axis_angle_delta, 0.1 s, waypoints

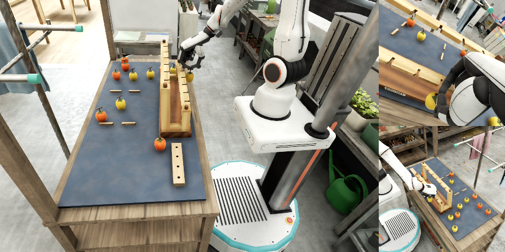R 353 -349 961, 0 9 -100, 98 -18 -1, 0, tips 24 56 155, 27 76 157, 9 64 89, -14 61 80, -31 59 72. Base. Camera 536 713 1484, -14 -75 -64, -99 14 6

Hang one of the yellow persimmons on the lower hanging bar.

position: -0.1 0.1 0.1; rotation: -0.94 -0.33 0.00 0.1; thumb: 0.1 0.6 -0.3; index: 0.1 -0.6 -0.3; middle: 0.0 -0.1 0.1; ring: 0.0 0.0 0.0; little: 0.1 -0.1 0.1
base: 0.0 0.0 0.0
